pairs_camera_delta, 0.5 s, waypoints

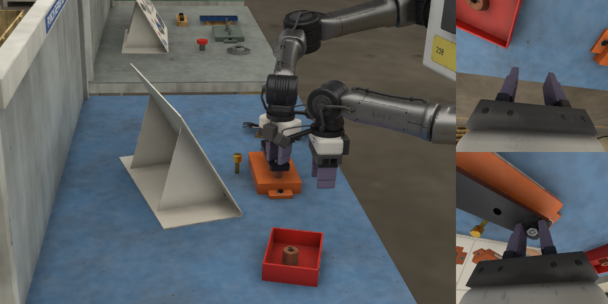R 125 11 1765, -2 92 40, 74 28 -61, 25. L 205 54 1531, -2 92 39, -8 -39 92, 46. Base. Camera 787, 2 -92 -39

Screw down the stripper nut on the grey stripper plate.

R: position x=+1 y=+0 z=+0 rotation rx=+0.2 ry=-6.1 rz=-2.5 grip=-25 | L: position x=+0 y=+0 z=+0 rotation rx=+0.1 ry=+0.0 rz=+0.0 | base forward=+0 left=+0 turn_left=+0.0
